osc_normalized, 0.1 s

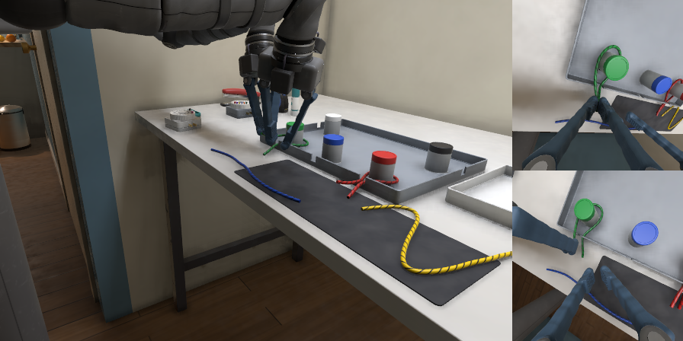R 581 167 855, -12 29 -95, 97 -18 -18, 13. L 542 245 850, 15 -28 -95, 80 -52 28, 1. Camera 657 -457 1042, -17 91 -38, 98 20 2

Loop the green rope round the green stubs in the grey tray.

[0.021, -0.030, 0.005, 0.003, 0.015, 0.023, 0.79, 0.010, -0.010, -0.031, -0.022, 0.018, 0.004, 1.00]
